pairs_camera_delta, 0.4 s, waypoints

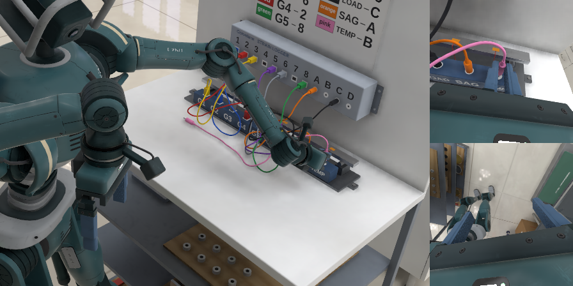R -173 118 1006, -8 82 56, -24 53 -81, 110. L 307 31 1789, 61 4 79, 70 45 -56, 12. Base. Camera 1090, 8 -82 -56

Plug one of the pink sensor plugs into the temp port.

L: position x=-1 y=+6 z=+5 grip=-12
